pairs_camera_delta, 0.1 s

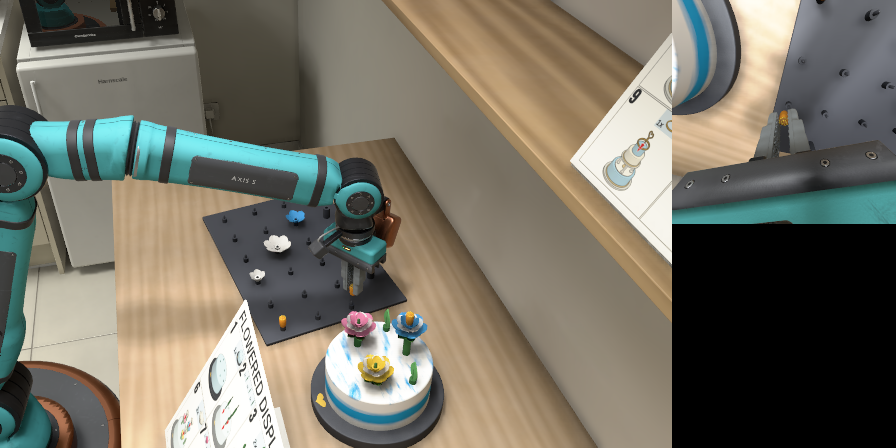R 32 116 1332, -1 79 61, -79 -38 48, 12. Camera 982, 1 -79 -61

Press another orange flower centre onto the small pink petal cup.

position x=+1 y=-11 z=-62 rotation rx=+0.0 ry=+1.3 rz=+1.1 grip=-4
